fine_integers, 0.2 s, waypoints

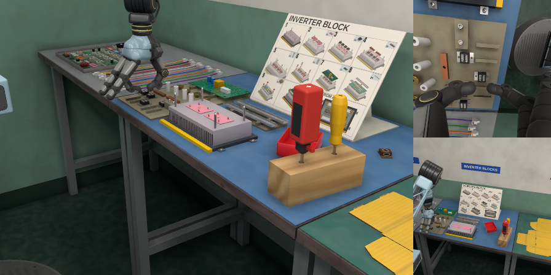R 599 16 43, -4 0 -100, -100 6 4, 21, tips 0 -25 157, 30 124 158, 0 19 159, -30 121 160. Base. Camera -87 -1140 457, 58 71 -40, 78 -63 0
59890,1617,4327,21340,-22739,-429,2052,0,-2458,15736,3034,12372,15793,0,1924,15918,-3034,12099,16034,0,0,0

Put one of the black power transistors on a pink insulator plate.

59887,1568,4326,21326,-22738,-448,2054,0,-2358,15836,3034,12472,15693,0,2124,16018,-3034,12599,15634,-12,0,4
